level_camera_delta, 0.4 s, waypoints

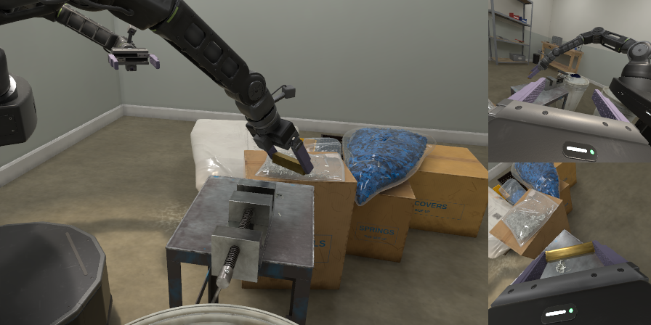R 126 361 861, 46 78 42, 68 -1 -73, 104. L -318 187 1161, 42 7 -91, -91 -2 -42, 110. Camera 980, 1 40 92, 100 -3 0

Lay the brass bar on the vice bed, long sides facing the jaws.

R427489412501444499473 L500500500500500500500
